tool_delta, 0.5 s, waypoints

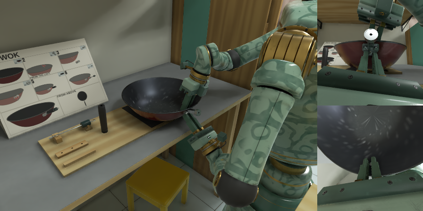R 102 449 763, -30 95 -1, 63 21 75, 9. L 113 477 746, -54 -56 63, 66 18 73, 12. Base. Camera 537, 0 50 87, 100 -1 0

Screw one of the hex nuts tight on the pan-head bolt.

R500500499500500500497 L501503500500500440488 B500500500
